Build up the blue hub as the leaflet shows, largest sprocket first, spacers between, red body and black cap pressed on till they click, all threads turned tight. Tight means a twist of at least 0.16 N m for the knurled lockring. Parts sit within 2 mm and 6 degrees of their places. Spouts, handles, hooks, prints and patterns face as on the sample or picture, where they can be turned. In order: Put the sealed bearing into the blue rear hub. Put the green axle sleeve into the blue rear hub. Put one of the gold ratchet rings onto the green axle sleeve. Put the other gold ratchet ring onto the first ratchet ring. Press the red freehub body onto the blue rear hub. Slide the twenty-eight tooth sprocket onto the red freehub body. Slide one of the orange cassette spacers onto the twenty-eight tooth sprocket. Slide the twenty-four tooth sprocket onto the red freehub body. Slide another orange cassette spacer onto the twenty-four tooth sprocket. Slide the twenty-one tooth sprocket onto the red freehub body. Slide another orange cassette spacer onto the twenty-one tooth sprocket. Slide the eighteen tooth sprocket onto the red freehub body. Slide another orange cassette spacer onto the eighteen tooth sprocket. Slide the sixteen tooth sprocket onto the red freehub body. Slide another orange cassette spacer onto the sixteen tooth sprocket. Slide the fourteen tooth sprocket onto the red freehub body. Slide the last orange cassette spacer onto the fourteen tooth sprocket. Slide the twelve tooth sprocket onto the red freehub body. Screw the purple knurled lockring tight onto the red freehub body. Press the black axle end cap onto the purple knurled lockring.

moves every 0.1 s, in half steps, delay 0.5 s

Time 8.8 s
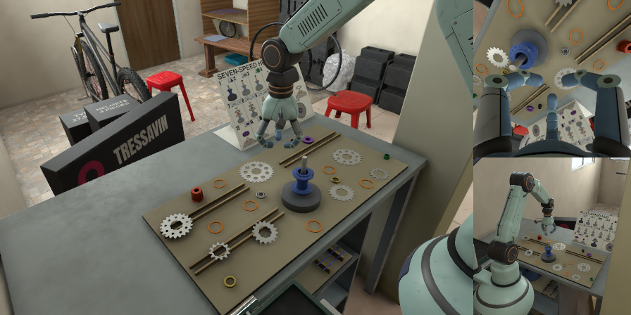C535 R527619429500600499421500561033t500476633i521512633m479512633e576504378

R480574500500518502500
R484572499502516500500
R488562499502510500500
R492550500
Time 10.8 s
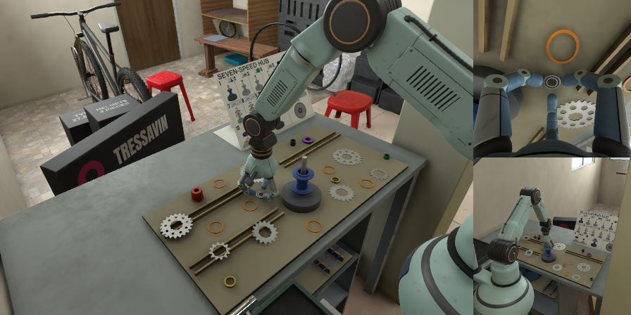C535 R517661429500600500443500582033t500476633i521512633m479512633e556530392

hold
Rt500505500i496497500m504497500
Rt500504500i495498500m505498500
Rt500498500i499500500m505498500
Rt500500498i498499498m502499498
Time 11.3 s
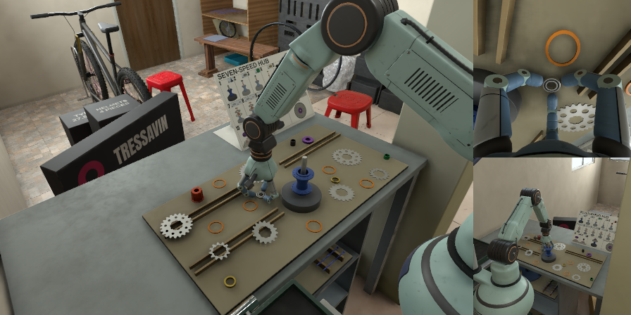C535 R516663429500600500443500582033t500476633i521512633m479512633e555531392

Rt500502497i495497496m504498496
Rt500505497i492496495m507497495
hold
Rm507497496
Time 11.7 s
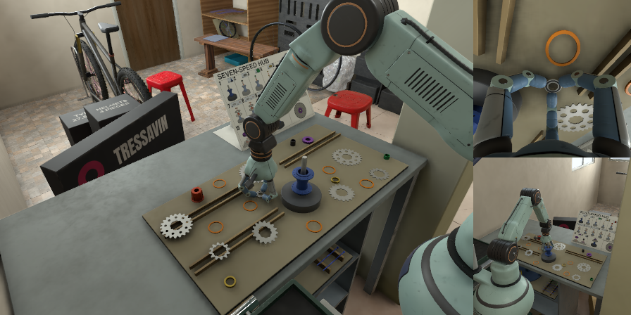C535 R516663429500600500443500582023t500482633i517510633m483510633e555531392

hold
hold
R500492500
R502480500
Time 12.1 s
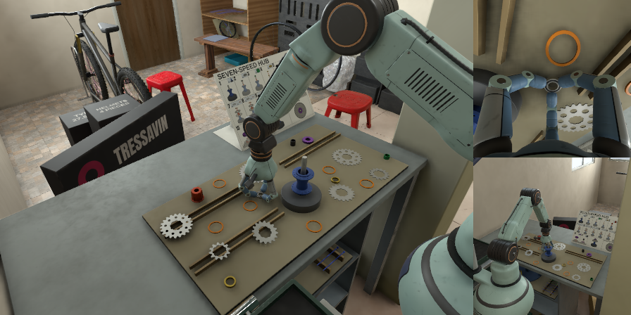C535 R516663429500600500443500582022t500481632i517509632m484509632e555531392

R506458499
R513440497
R530422494
R545412491498500502500
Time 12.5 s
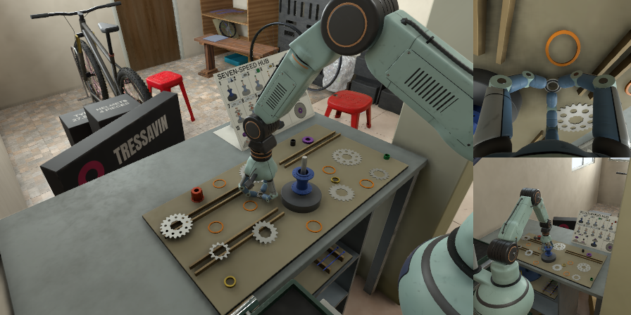C535 R516663429500600500443500582022t500482632i517509632m484509632e555531392

R553406491
R555406492
R557410490500500500500
R560416488
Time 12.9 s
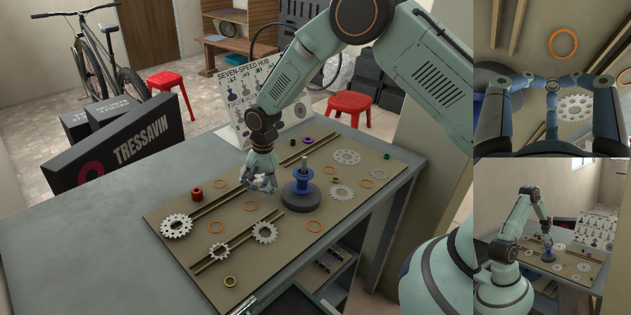C535 R518655428500600500443500582022t500482632i517509632m484509632e558525390

R568436488
R568462488498500500500
R551490491
R528510496
